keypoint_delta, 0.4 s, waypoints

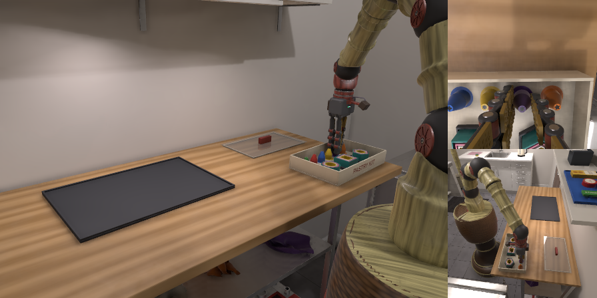R 410 406 1198, 0 100 0, 73 0 69, 22. Base. Camera 446, 1 33 94, 100 -2 0

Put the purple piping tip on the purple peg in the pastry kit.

R500508499489499490511499511 B500500500
